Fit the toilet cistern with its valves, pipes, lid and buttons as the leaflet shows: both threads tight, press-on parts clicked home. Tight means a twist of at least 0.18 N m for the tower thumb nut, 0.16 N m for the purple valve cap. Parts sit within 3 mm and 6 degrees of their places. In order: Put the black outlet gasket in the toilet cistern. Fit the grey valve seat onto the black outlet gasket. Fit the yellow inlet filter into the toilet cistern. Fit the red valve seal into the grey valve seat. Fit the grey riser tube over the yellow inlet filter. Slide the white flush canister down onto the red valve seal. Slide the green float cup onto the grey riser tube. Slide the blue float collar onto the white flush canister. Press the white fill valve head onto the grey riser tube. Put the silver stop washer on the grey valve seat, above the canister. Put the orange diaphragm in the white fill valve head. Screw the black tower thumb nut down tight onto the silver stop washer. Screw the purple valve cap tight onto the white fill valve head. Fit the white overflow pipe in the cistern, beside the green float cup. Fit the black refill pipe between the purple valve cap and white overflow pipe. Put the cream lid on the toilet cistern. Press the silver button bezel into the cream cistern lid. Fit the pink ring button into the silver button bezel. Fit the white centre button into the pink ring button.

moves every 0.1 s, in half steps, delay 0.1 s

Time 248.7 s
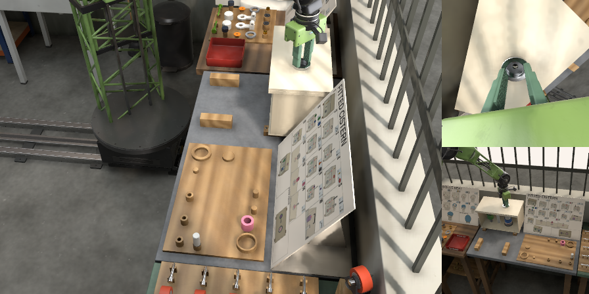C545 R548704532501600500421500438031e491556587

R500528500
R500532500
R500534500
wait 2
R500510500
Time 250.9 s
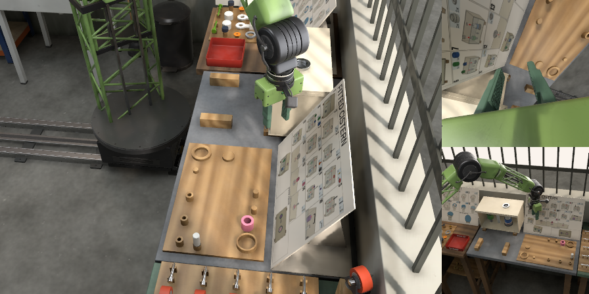C545 R525710474500600501414500450045e475578555

R465534408499508498500
R463536409499506498500
R463536409498506501500
R465538408498506501500
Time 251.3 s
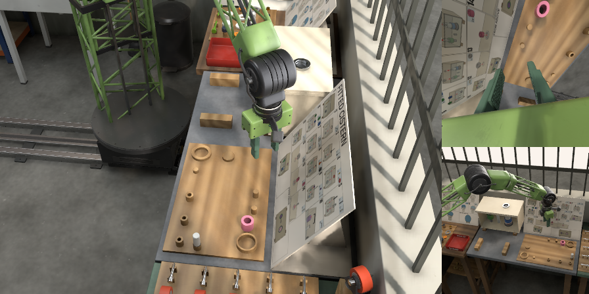C545 R517717454500600500411500454045e470594543

R468542409500506500500
R469552415499506498500
R472562425497506499500
R476568442498504501500
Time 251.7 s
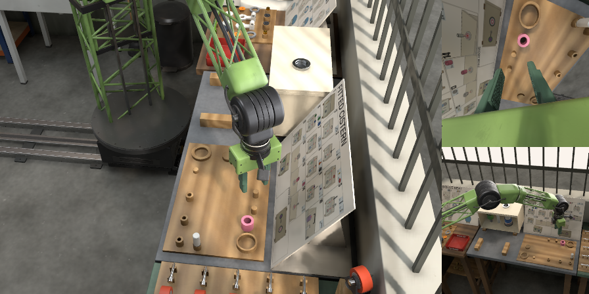C545 R510728435500600501409501459045e465615531

R486568460500504500500
R493558479
R495542491
R498520496
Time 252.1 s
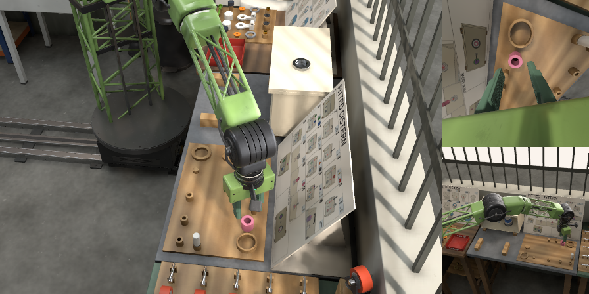C545 R507741427500600501408500461045e463635525

hold
hold
hold
hold
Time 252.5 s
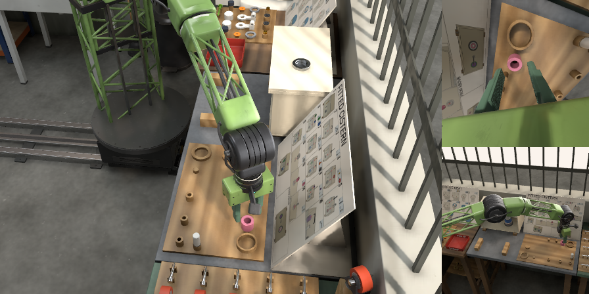C545 R507742427500600500408500461045e463637525

R501520502
R502538504
R503544501
R502532499
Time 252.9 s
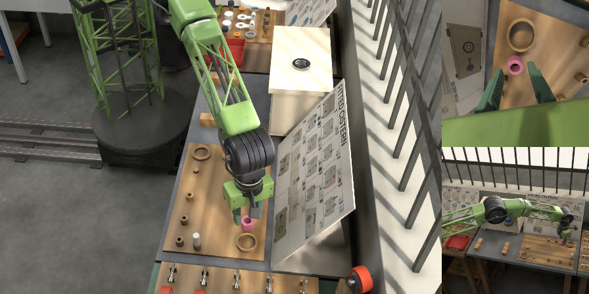C545 R507748427500600501408500461045e464639525

R500518500
hold
hold
R500500500500500500475
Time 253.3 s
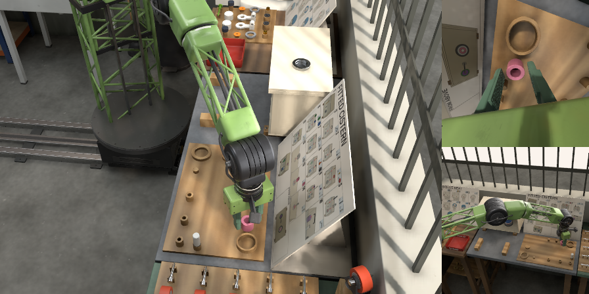C545 R507751427500600500408500461045e464643524

hold
hold
hold
hold
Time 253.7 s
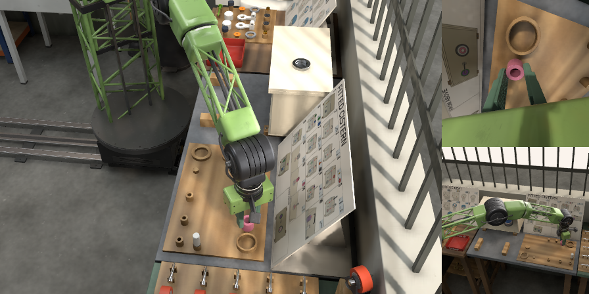C545 R507751427500600500408500461030e464643524

hold
hold
hold
R500474500
R500446500
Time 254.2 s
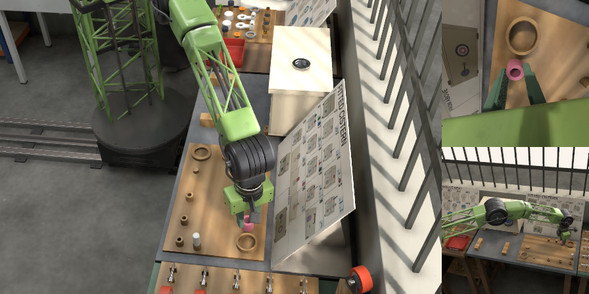C545 R507751427500600500408500461029e464643524

R500420504
R505414513
R512408532
R520412551
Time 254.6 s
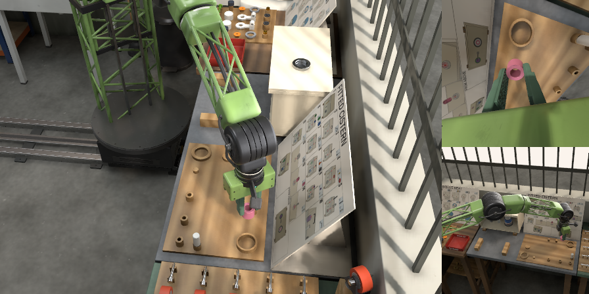C545 R507736428500600500408500461029e463630526

R526426567
R530440579
R532450587
R534458591
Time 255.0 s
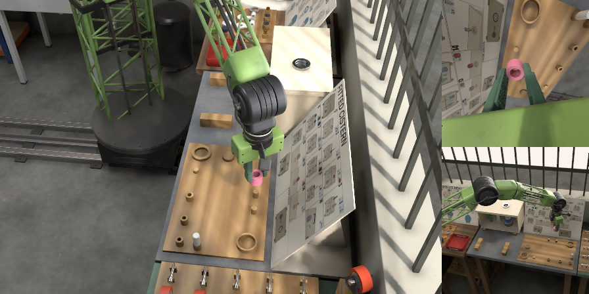C545 R513720442500600500408500461029e467606535

R537464591
R535466592
R536468594
R536468594
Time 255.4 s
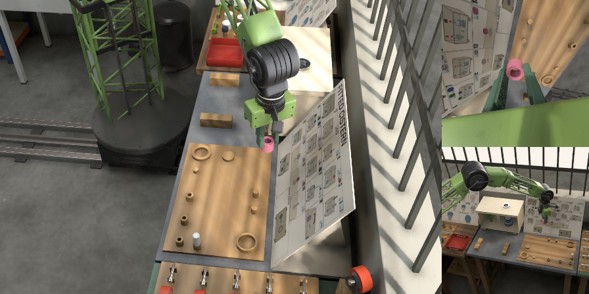C545 R521712462500600500408500461029e472587547

R537466591
R535466592
R535466592
R536468594
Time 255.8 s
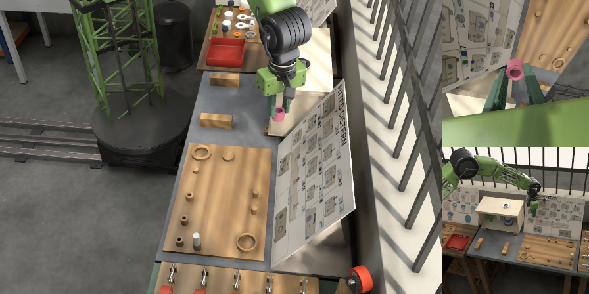C545 R528704482500600500408500461029e476572559

R536468594
R536468594
R535466592
R535466592
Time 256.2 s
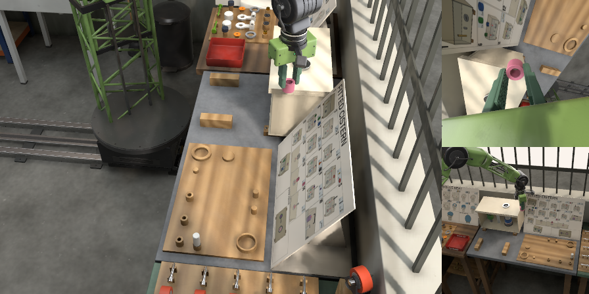C545 R536697503500600500408500461029e481561573

R537468591
R535472588
R529486577
R524502562
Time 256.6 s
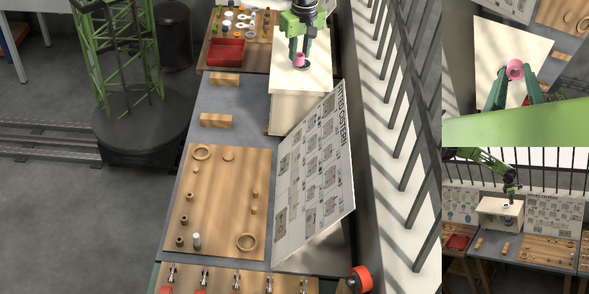C545 R544690522500600500408500461029e484551586

R516518539
R508526520
R502520508
R501508502
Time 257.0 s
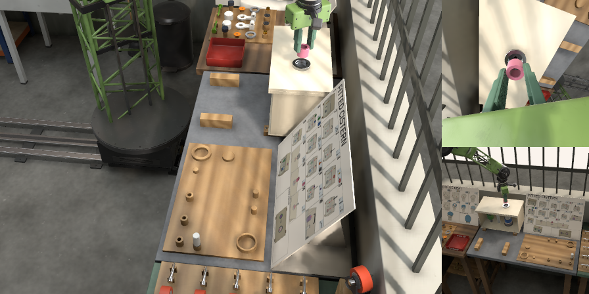C545 R548693532500600500408500461029e488550590

R500500500
hold
hold
hold
R499514498
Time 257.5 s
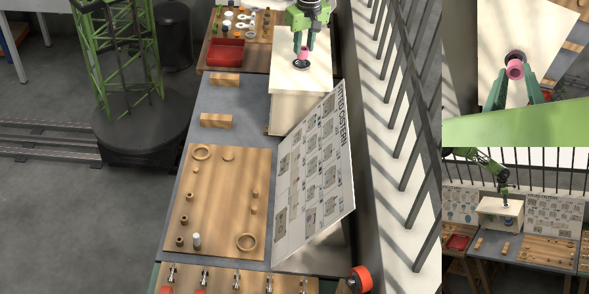C545 R548694532500600500408500461029e488551590

R499528498
R499530498
R500522500
R500518500
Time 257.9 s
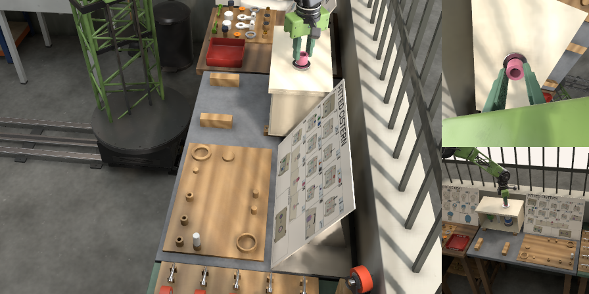C545 R548699532500600501408500461029e490553589

R500520500
R500518500
R500516500
R500510500
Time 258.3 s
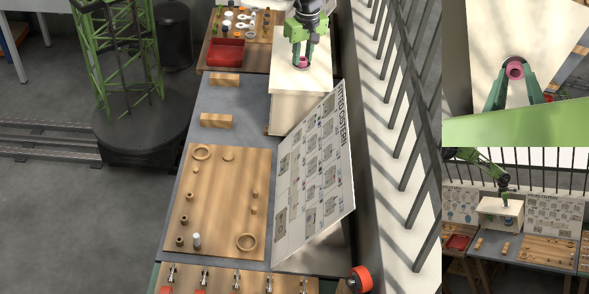C545 R548703532500600500408500461029e491555587

hold
hold
R500502500500500500512
hold
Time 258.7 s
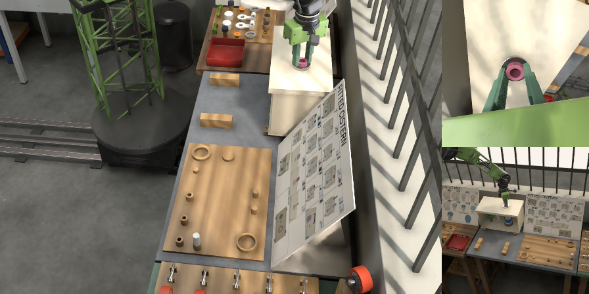C545 R548704532500600500408500461029e491556587

hold
hold
R498498501
R497478499
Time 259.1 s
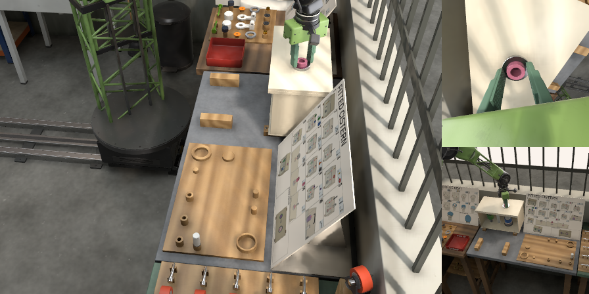C545 R548704532500600500408500461041e491556587

R497454495
R490446481
R478456462500500500489
R463482438
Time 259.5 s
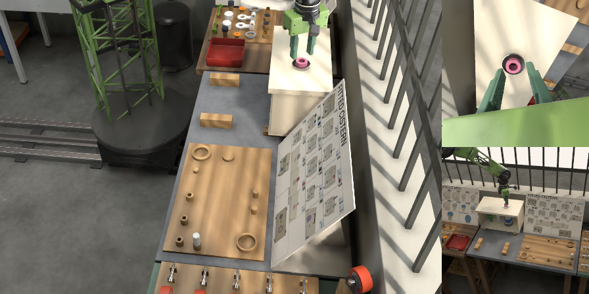C545 R546695529500600500408500461041e488552588

R455504422
R450522413
R447530413
R448530410
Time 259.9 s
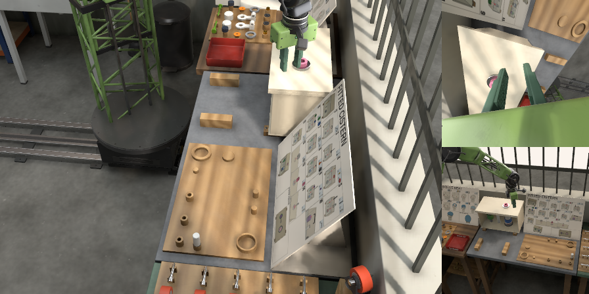C545 R536697512500600501408500461030e482555579

R446532411
R446532411
R446532411
R448534410
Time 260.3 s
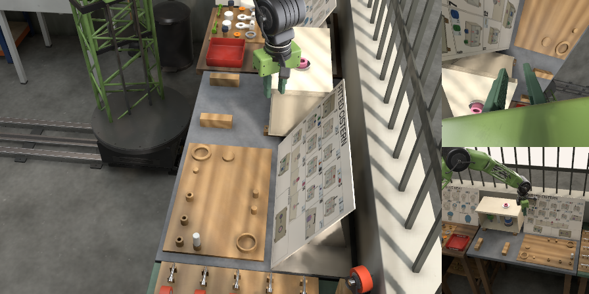C545 R524703493500600501408500461030e475563566

R448534410
R448532410
R446532411
R447534413
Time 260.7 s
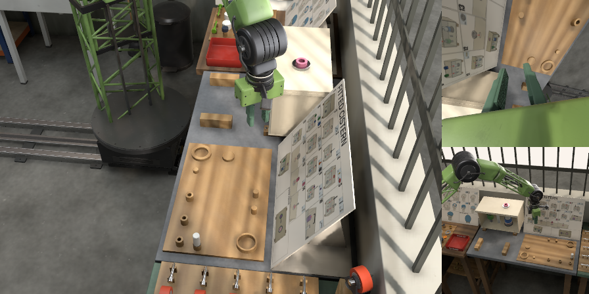C545 R513710473500600501408500461030e469574553

R447532413
R449532412
R448532410
R446534411
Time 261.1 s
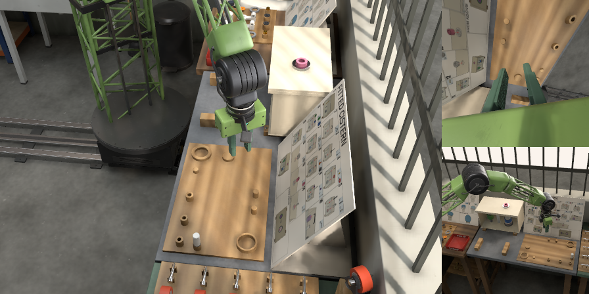C545 R501717454500600501408501461030e461587542

R446534411
R446532411
R448534410
R448534410
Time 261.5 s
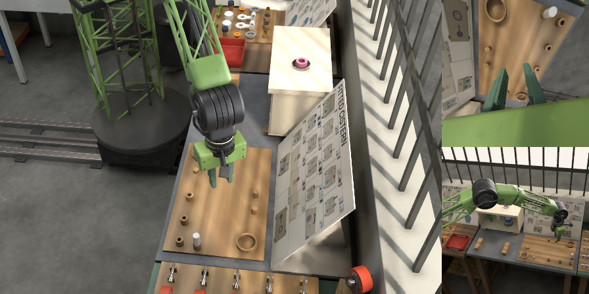C545 R489724435500600501408500461030e454604530

R449534412
R452532421
R460532433
R474532455
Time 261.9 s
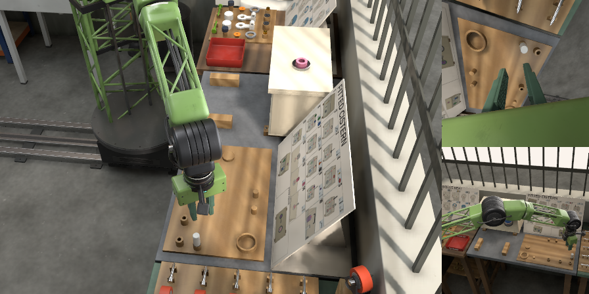C545 R478731417500600501408501461030e446627521

R487532475
R494520489
hold
hold
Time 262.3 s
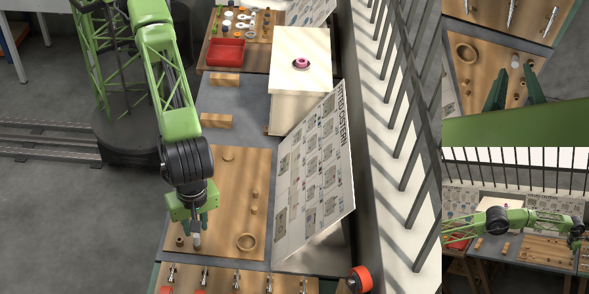C545 R476737411500600501408500461030e444640517

hold
R502518499
R502536499
R500542500
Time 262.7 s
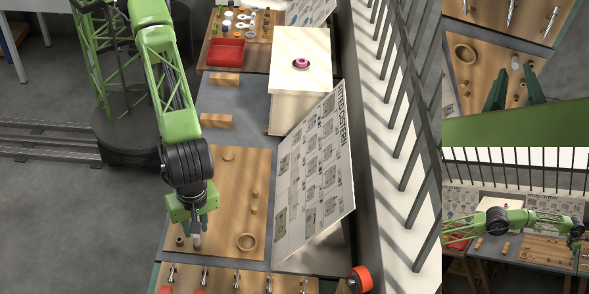C545 R476739412500600501408500461030e444641517

R500528500
R500514500
hold
hold
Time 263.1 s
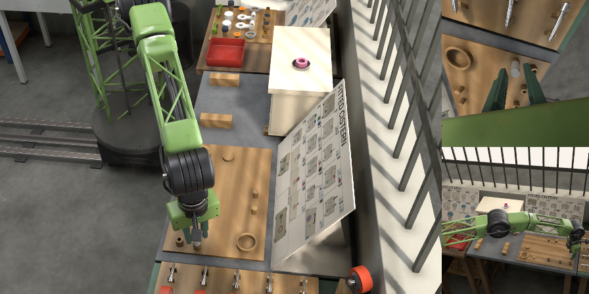C545 R476745411500600501408500461030e444646517

R500498500498500501477
hold
hold
hold
